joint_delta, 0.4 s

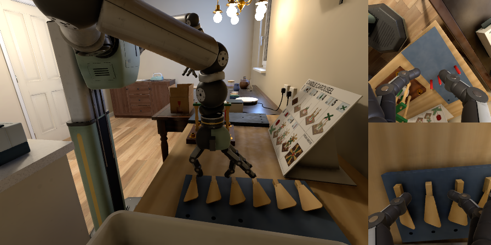R joints 103 70 -123 109 -66 -2 135, 447 -404 61, 3 3 -100, 99 -13 2, 60, tips 0 -40 145, 23 101 131, 0 38 147, -23 103 129. L joints 144 57 -134 119 -80 24 -2, 446 341 282, 1 0 -100, 83 56 1, 30, tips 0 25 145, 23 -102 129, 0 -23 147, -23 -101 130. Torso joints 745. Base. Camera 389 -868 371, -4 95 -32, 100 3 -5

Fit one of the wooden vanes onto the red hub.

R488498497495514490491466t500518500i500503497m500481500r500500500 L500500500500500500500501t500500500m500500500r500499499 B500500500
